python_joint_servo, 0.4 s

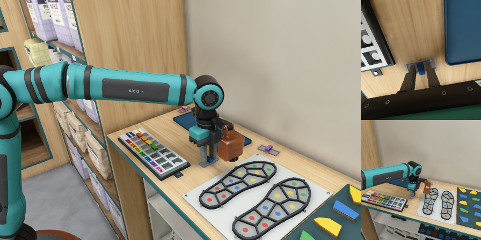R joints 23 12 89 0 79 61, 719 -282 18, 0 0 -100, 99 11 0, 25. Camera 327 -867 523, 41 79 -46, 87 -49 -7
arm.servo_j([0.405, 0.207, 1.559, -0.001, 1.373, 1.058])
arm.gripper.move(0.025)

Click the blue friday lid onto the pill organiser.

arm.servo_j([0.404, 0.205, 1.551, -0.001, 1.383, 1.059])
arm.gripper.move(0.000)
